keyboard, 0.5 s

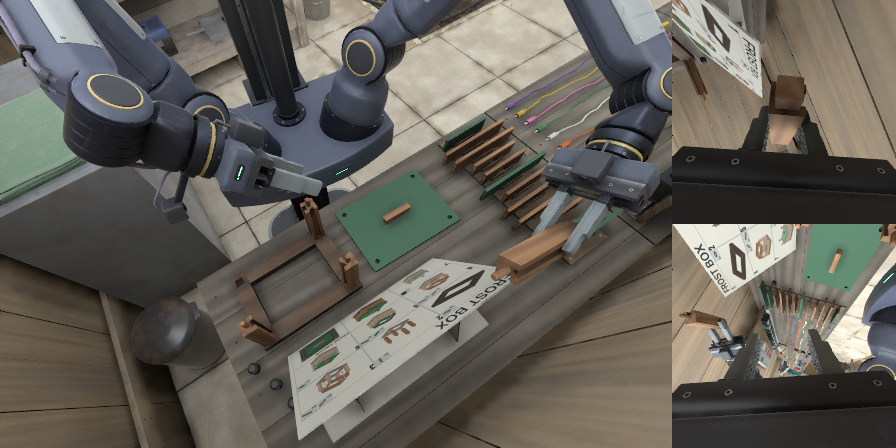R -79 362 265, 72 68 14, -52 39 76, 52. L 264 420 184, -56 41 -72, 56 -45 -69, 29. Base. Camera 777, -8 88 46, 100 9 0

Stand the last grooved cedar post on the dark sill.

R> d39 f24 s57 q8 l8 L> a65 f38 w14 k8 j1 x29
